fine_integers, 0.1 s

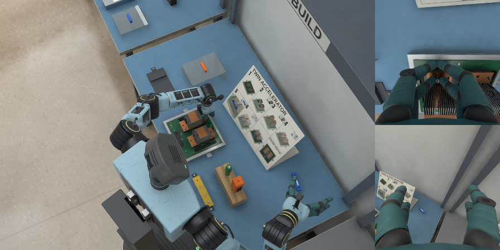R 415 -352 1465, 92 11 -37, 20 -96 21, 112, tips 19 -66 131, 19 66 131, -19 66 131, -19 -66 131. L 527 284 915, 0 0 -100, -25 -97 0, 0, tips 19 7 131, 19 -7 131, -19 -11 132, -19 11 132. Base. Camera -147 -396 2907, 26 32 -91, 77 -64 -1
41480,-35188,146517,25074,4465,17317,11170,1858,-6586,13115,1857,6570,13121,-1857,6570,13121,-1857,-6570,13121,52705,28355,91457,31138,-4019,28,0,1853,662,13086,1857,-739,13103,-1857,-1078,13172,-1857,1112,13159,0,0,0

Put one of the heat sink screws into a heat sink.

41476,-35184,146520,25079,4460,17322,11170,1858,-6583,13117,1857,6567,13123,-1857,6567,13123,-1857,-6567,13122,52710,28351,91445,31139,-4027,42,0,1853,546,13045,1857,-739,13003,-1857,-766,13064,-1857,723,13034,14,6,1
